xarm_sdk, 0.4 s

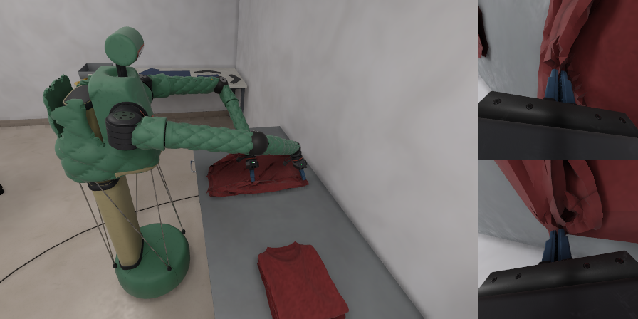R 1033 -87 833, 30 -46 -83, 7 88 -46, 2. L 694 -72 846, 0 -62 -78, 0 78 -62, 4. Base. Camera 317 -1151 1814, 21 79 -58, 98 -21 5
right.set_servo_cartesian([1033.2, -87.2, 833.0, -151.0, 17.5, -175.3])
right.set_gripper_position(19)
left.set_servo_cartesian([694.4, -71.8, 846.1, -141.5, 0.0, -180.0])
left.set_gripper_position(27)
base.move(0.0, 0.0, 0.0)

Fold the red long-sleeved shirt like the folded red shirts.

right.set_servo_cartesian([1035.3, -79.3, 828.1, -145.0, 20.6, -173.4])
right.set_gripper_position(18)
left.set_servo_cartesian([694.4, -57.1, 840.2, -134.2, 0.1, -180.0])
left.set_gripper_position(20)
